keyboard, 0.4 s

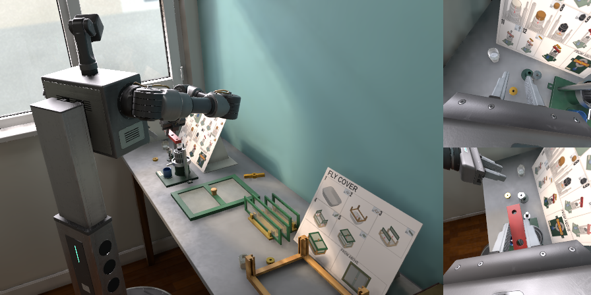R -304 778 1943, -26 80 54, 90 0 43, 28. L -426 858 2126, 55 74 38, 57 0 -82, 34. Base. Camera 1002, -3 41 91, 100 7 0

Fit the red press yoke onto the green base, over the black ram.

R> d19 f4 w9 x11
